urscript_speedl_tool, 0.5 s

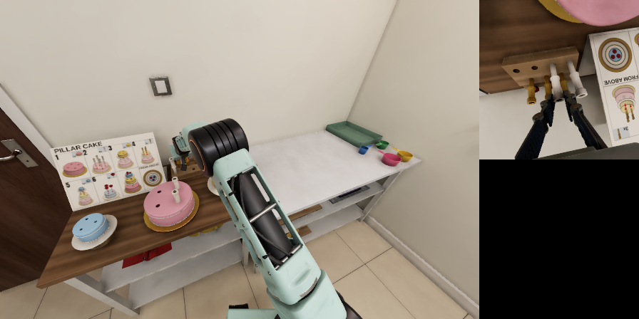R -316 507 700, -37 69 63, -86 0 -51, 23. Base. Camera 650, 0 60 80, 100 0 0

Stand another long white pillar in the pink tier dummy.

speedl(in_tool([-0.044, 0.009, -0.056, -0.01, 0.00, -0.01]), a=5)
rq_move(232)
set_base([0.000, 0.000, 0.000])
